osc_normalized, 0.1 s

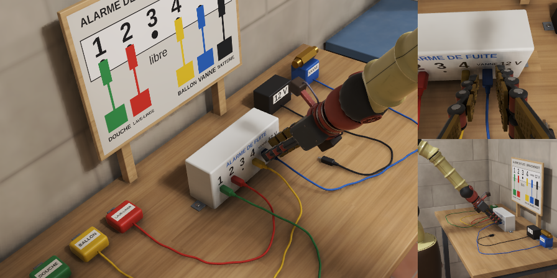R 560 -82 67, 67 0 -74, 0 -100 1, 24. Camera 24 617 803, 57 -54 -62, -74 -67 -9

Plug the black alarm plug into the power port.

[-0.040, -0.008, 0.038, 0.000, 0.000, 0.000, 0.63]
